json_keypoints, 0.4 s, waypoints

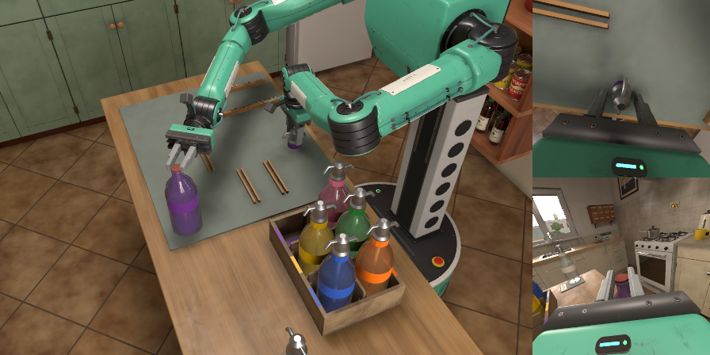R 824 111 228, 62 78 0, 78 -62 0, 24. L 426 -52 47, 1 0 -100, -3 -100 0, 50. Base. Camera 979 984 1055, -28 -64 -71, -91 42 -2
{"right": {"points": [749.9, 16.6, 228.5, 806.9, 124.5, 228.1, 841.7, 97.0, 228.3]}, "left": {"points": [424.5, -52.4, 167.0, 424.9, -87.1, 46.9, 426.7, -17.5, 47.0]}, "base": [0.0, 0.0, 0.000]}

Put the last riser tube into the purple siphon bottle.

{"right": {"points": [749.5, 17.2, 226.1, 815.9, 117.7, 225.2, 831.7, 105.2, 225.2]}, "left": {"points": [424.3, -52.2, 165.0, 424.7, -87.0, 45.0, 426.5, -17.5, 45.0]}, "base": [0.1, 0.0, 0.000]}
